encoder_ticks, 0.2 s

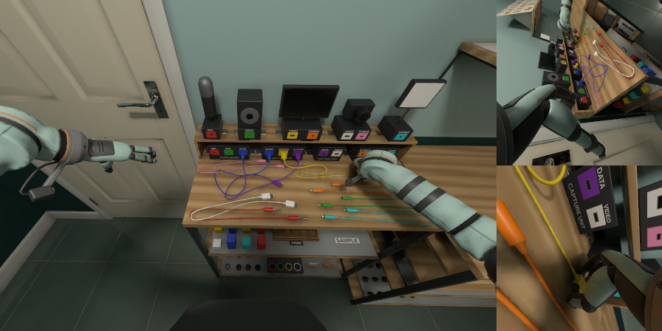R joints 37 57 -36 89 44 -78 53, 569 -423 819, -1 -44 -90, 100 -2 0, 8, tips 15 24 90, 15 53 91, 6 37 60. L joints 23 82 -3 128 104 -71 -10, 443 287 1025, 40 17 -90, -37 93 0, 81, tips 13 10 103, 18 -89 104, 3 -90 105. Torso joints 241. Base. Head 0 41. Camera 143 0 1363, 66 0 -75, 0 -100 0
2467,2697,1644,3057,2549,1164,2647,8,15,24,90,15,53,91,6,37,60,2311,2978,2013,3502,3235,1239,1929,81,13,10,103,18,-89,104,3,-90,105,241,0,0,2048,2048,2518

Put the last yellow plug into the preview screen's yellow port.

2466,2697,1643,3056,2549,1165,2646,0,15,30,88,16,47,89,6,37,55,2312,2978,2012,3502,3235,1239,1930,81,13,10,103,18,-89,104,3,-90,105,241,0,0,2048,2048,2518
